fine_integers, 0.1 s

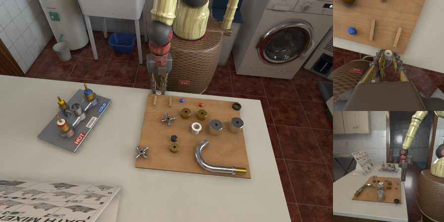R 333 -126 20, 0 0 -100, 27 -96 0, 23. Camera 952 -96 686, -60 1 -80, -5 100 5
33289,-12617,2038,-31113,-4295,-5,2327

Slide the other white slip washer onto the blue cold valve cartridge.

33486,-12889,3496,-31117,-4295,-30,2240
